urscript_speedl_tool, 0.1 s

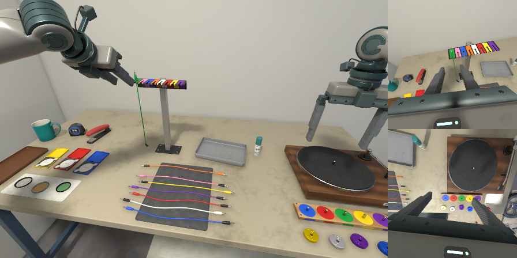R 422 295 443, 0 100 0, 96 0 -28, 128. L -236 158 588, 14 61 78, 98 2 -18, 49. Camera 531, 0 50 87, 100 0 0

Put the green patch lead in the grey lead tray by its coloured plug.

speedl(in_tool([0.001, 0.040, -0.006, 0.00, 0.00, 0.00]), a=5) # right
rq_move(0) # right
speedl(in_tool([0.070, 0.012, 0.059, -0.03, 0.65, -0.02]), a=5) # left
rq_move(176) # left
